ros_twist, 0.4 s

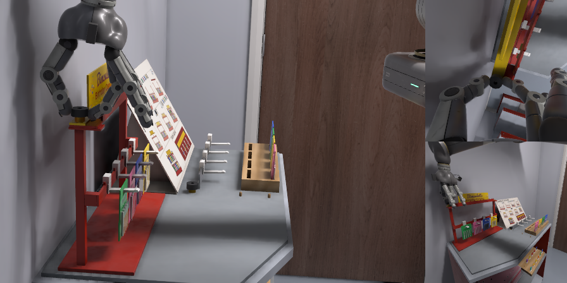R 803 146 313, 16 -4 -99, -99 3 -17, 24, tips 0 -25 175, 30 115 165, 0 22 177, -30 113 167. Base. Camera 775 1270 564, -17 -95 -27, -99 17 4

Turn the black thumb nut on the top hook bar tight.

twist: {linear: {x: 0.001, y: -0.001, z: -0.001}, angular: {x: 0.21, y: -0.05, z: -1.18}}
gripper: {position: 0.008}
thumb: {thumb_x: 0.000, thumb_y: 0.000, thumb_z: 0.000}
index: {index_x: 0.000, index_y: -0.022, index_z: 0.014}
middle: {middle_x: 0.000, middle_y: 0.000, middle_z: 0.000}
ring: {ring_x: 0.000, ring_y: -0.017, ring_z: 0.010}
cmd_vel: {linear: {x: 0.000, y: 0.000}, angular: {z: 0.000}}
